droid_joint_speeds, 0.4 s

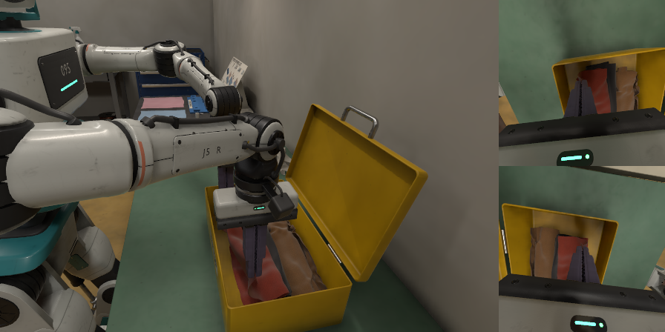R joints 100 54 -109 94 95 -79 -54, 492 -316 101, 2 0 -100, -100 -3 -2, 3. L joints 93 -6 -102 67 96 -80 -16, 473 -82 90, 2 0 -100, 100 4 2, 3. Torso joints 362. Base. Camera 398 -687 511, 19 87 -46, 98 -20 3

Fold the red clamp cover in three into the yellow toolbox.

[-0.09, -0.07, 0.00, -0.09, -0.04, 0.09, -0.01, 0.98, -0.06, -0.02, -0.02, -0.09, -0.03, 0.03, -0.06, 1.00, 0.000, 0.000, 0.000, 0.000]
